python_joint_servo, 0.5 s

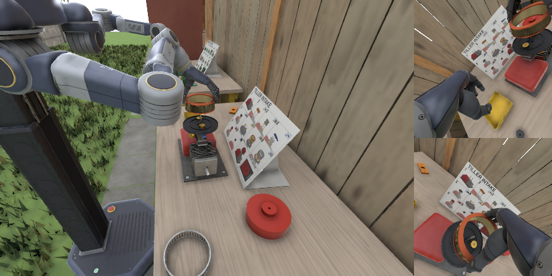R joints 14 79 -77 97 44 -95 75, 503 9 317, 0 0 -100, 100 0 0, 96, tips 16 -20 119, 21 113 120, 4 112 123, -13 108 121, -28 103 103. L joints 83 101 -94 107 101 -46 -2, 461 310 324, 0 0 -100, -91 42 0, 21, tips 15 -22 124, 15 -72 125, 7 -44 74, -10 -40 66, -22 -39 60. Torso joints 632. Base. Camera 380 -688 606, 18 81 -56, 98 -21 1
right.servo_j([0.240, 1.378, -1.351, 1.697, 0.760, -1.662, 1.304])
right.gripper.move(0.096)
right.move_thumb(0.016, -0.020, 0.119)
right.move_index(0.021, 0.113, 0.120)
right.move_middle(0.004, 0.112, 0.123)
right.move_ring(-0.013, 0.108, 0.121)
right.move_little(-0.028, 0.103, 0.103)
left.servo_j([1.446, 1.768, -1.641, 1.868, 1.762, -0.805, -0.041])
left.gripper.move(0.021)
left.move_thumb(0.015, -0.022, 0.124)
left.move_index(0.015, -0.072, 0.125)
left.move_middle(0.007, -0.044, 0.074)
left.move_ring(-0.010, -0.040, 0.066)
left.move_little(-0.022, -0.039, 0.060)
torso.move(0.632)
base.move(0.000, 0.000, 0.000)

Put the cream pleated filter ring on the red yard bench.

right.servo_j([0.495, 1.356, -1.335, 1.959, 0.807, -1.713, 1.273])
right.move_thumb(0.012, -0.001, 0.123)
right.move_index(0.020, 0.091, 0.126)
right.move_middle(0.004, 0.099, 0.126)
right.move_ring(-0.012, 0.104, 0.122)
left.servo_j([1.446, 1.770, -1.639, 1.868, 1.763, -0.806, -0.041])
left.move_thumb(0.015, -0.021, 0.124)
left.move_ring(-0.010, -0.040, 0.065)
left.move_little(-0.021, -0.039, 0.059)
